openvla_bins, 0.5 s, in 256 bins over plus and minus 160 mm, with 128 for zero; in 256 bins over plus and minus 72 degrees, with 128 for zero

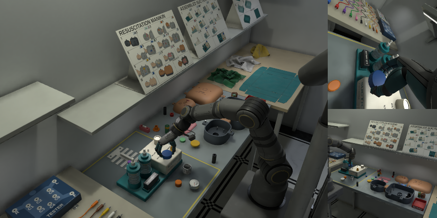R 10 200 1297, 1 84 55, -98 12 -17, 39, tips 12 10 105, 20 61 105, 6 62 105. Base. Camera 1018, 0 -84 -55

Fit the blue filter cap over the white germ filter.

104 78 189 128 131 130 77 128 128 128 128 128 128 128 128 128 128 128 128
